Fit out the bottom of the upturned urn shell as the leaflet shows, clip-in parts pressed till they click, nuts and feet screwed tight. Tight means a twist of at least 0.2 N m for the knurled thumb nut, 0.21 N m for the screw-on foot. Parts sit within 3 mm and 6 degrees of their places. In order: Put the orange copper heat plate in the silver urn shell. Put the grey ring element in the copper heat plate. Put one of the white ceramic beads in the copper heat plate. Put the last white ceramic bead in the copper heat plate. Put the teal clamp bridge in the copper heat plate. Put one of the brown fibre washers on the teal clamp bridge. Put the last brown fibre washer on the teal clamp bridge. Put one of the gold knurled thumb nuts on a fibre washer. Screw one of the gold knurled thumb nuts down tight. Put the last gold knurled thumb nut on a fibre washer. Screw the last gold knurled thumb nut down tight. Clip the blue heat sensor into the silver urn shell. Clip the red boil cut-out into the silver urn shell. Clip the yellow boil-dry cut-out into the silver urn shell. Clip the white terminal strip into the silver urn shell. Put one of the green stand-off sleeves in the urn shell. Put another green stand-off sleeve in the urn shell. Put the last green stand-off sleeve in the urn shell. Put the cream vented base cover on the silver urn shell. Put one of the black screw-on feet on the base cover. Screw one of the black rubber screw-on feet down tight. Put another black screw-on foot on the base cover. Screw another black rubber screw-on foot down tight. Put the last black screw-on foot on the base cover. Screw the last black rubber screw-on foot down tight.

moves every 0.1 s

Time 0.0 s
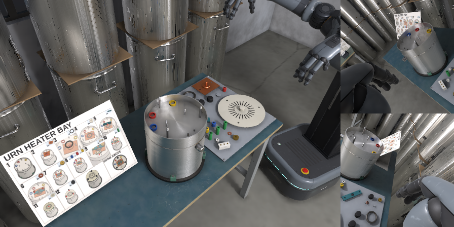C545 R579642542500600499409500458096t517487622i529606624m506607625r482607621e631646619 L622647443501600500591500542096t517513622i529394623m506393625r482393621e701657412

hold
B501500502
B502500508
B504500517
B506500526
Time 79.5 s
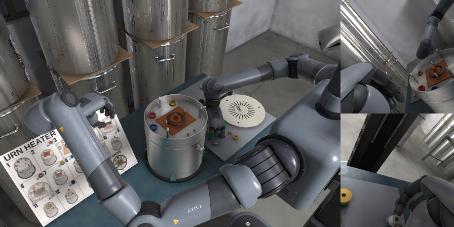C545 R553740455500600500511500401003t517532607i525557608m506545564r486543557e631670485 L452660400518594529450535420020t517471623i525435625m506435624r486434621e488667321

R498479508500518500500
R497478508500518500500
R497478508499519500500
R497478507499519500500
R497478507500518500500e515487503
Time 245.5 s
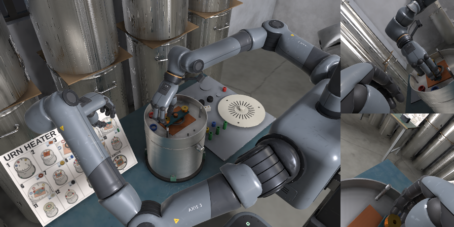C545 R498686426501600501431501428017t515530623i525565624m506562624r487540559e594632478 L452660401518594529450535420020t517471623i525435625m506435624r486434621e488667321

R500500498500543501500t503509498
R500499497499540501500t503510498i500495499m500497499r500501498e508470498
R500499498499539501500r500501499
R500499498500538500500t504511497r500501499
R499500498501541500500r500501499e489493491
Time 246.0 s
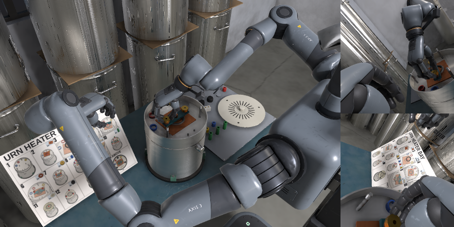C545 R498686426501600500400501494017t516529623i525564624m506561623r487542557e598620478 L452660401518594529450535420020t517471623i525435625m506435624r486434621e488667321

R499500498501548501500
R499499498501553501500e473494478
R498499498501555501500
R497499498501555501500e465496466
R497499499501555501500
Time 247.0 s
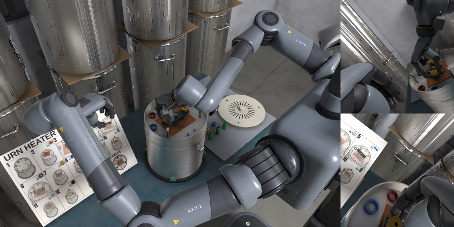C545 R497686426501600500435501576021t516526624i525565625m506563624r486543556e581617464 L452660400518594529450535420020t517471623i525435625m506435624r486434621e488666321

R500500499500448501500t500498500i500503500m500502500
R501500499499448500500t500497500i500503500m500504500
R501500500499447500500e529505524
R500499500499450501500m500503500r500500501
R500499500499456501500i500501500m500503500r500499505e514495507
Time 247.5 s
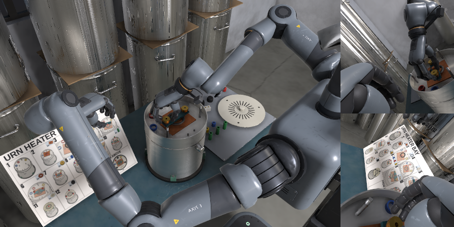C545 R498686425500600500401500489028t516523624i526569625m506567624r486543557e596619477 L452660400518594529450535420020t517471623i525435625m506435624r486434621e488666321

R500499500499461500500r500497506
R499498500499463500500t501500500i500501500m500502501r500498507
R500500500500464500500r500499505e496524505
R501501500500463500500r500500504e491543505
R501500500500459500500e483551498
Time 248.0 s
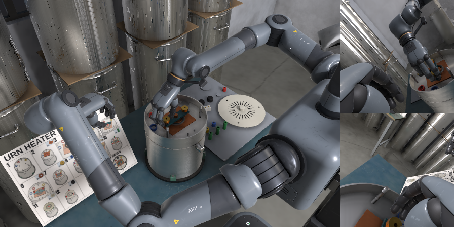C545 R498686425500600500432500427030t517523624i526570625m506570625r487540566e596628479 L452660400518594529450535420020t517471623i525435625m506435624r486434621e488666321

R500500500500453500500t500501500i500499500m500499500
R500500499500448499500t500507500i499494500m500493500r500500501
R500499499500447499500t500512500i499488500m500489500
R500499499500461500500t500504499i500498499m500498499
R501499498500482500500t500506498i500500499m500500498r500500498
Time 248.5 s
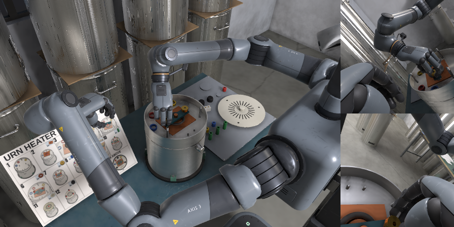C545 R498686425500600499507499400021t517526624i525564625m506563624r487540567e580641467 L452660400518594529450535420020t517471623i525435625m506435624r486434621e488667321

Rt500510496i500500498m500501498r500500497
Rt500510497
Rt501511498i500497500m500497500r500500497
R499499498502515499500i500497500r500500497e510494512
R499499498502537499500
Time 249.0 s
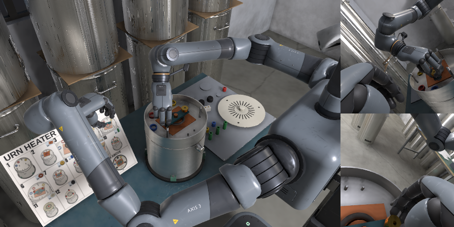C545 R497686426500600500491500400018t517528623i525564624m506561623r487540562e581640468 L452660400519594529450535420020t517471623i525435625m506435624r486434621e488667321

R501500498501550500500r500500497
R502500498500553501500e537478528
R501500498500550500500r500500497e528464517
R500500498500544500500r500501497
R500499497500540501500t503511498i500495499m500497499
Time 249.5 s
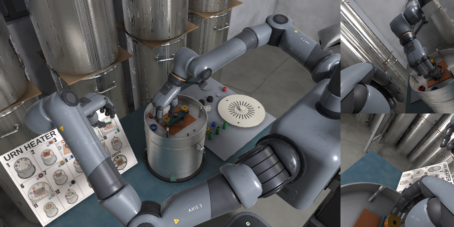C545 R498686426501600500416501445017t515529623i525564624m506561623r487541558e597628480 L452660400518594529450535420020t517471623i525435625m506435624r486434621e488666321

R500499497500539501500e506473497
R500500497500540501500t504511497r500501499
R500500497500541500500r500502499
R499500497501546500500
R499500497501552501500e475494481
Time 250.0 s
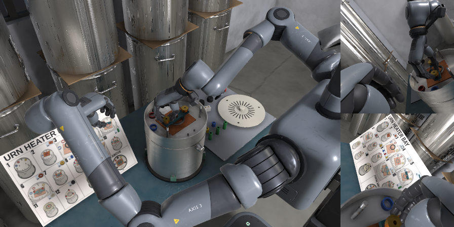C545 R498686426501600499403501523017t516529623i525564624m506561623r486543556e595620477 L453660401518594529450535420020t517471623i525435625m506435624r486434621e488667321

R499499498501555501500
R498499498501555501500e465495468
R498499498502555501500
R498499498502552500500t503509498m500499500
Rt501503500i500498500
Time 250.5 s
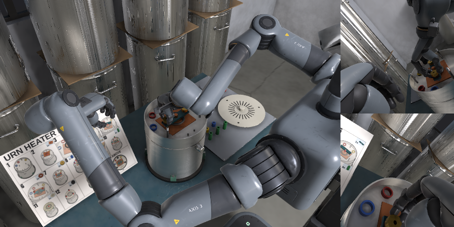C545 R498686426501600499464501593017t515529623i525564624m506561624r486543556e578620461 L452660400518594529450535420020t517471623i525435625m506435624r486434621e488666321

R497499499501499501500t500499500i500501500m500500499e499496497
R497499499501474501500t501498500i500501500m500501500e514493514
R498499499501456501500t501498500i500502500m500501500
R500500499500449501500t501498500i500503500m500502500e531500532
R500500499499448500500t500496500i500504500m500503500
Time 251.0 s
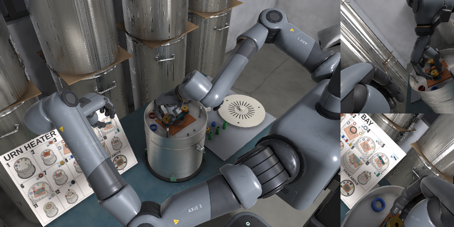C545 R497686425501600500414501552024t516525624i525567625m506564624r486543556e586619470 L452660400518594529450535420020t517471623i525435625m506435624r486434621e488667321

R501500500499447500500m500503500e531504526
R501500501499448501500m500502500
R500500501499453501500t501500500i500501500m500503500r500499503e518497511
R499499500499460501500i500501500m500503500r500499505
R500499500500463500500r500499505
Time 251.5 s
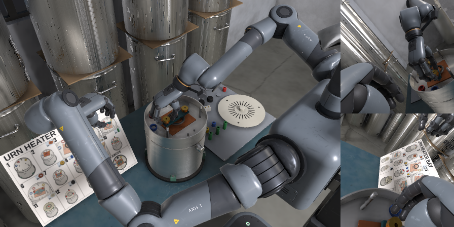C545 R497686425500600500406500466030t516523624i526569625m506569624r487542560e597619478 L452660400518594529450535420020t517471623i525435625m506435624r486434621e488666321

R500499500500463500500r500499505
R500499499499462500500r500499505e493536504
R501500499500460500500m500501501r500499504e485552500
R501501501500454500500r500499503
R500500501500449500500t500505500i500496500m500497500
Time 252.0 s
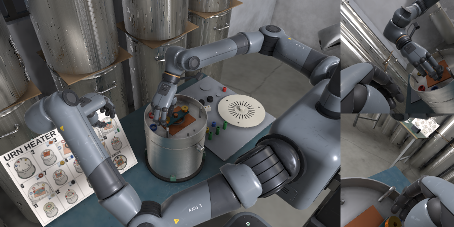C545 R498686426499600500458500409030t517523624i526570625m506570625r487540566e592637478 L452660401518594529450535420020t517471623i525435625m506435624r486434621e488666321

R500499499501447500500t500511500i499490500m500490500
R500500498501455499500t500502500i500499500m500499500
R501500498500476499500t501505498i500500499m500499499r500500499
Rt501509497i500500499m500500498r500500497
Rt500511497i500498499m500497498
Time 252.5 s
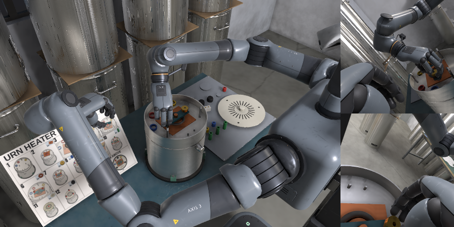C545 R498686426500600499508499400022t517527623i525565624m506565623r487540564e579641466 L452660401518594529450535420020t517471623i525435625m506435624r486434621e488666321

Rt500511497i500497499m500497499r500500497
R500499498502508499500t501510498r500500497
R499499498502530499500e521494522
R500500498501547500500i500498500m500499500r500500497
R502500498501553500500r500500497
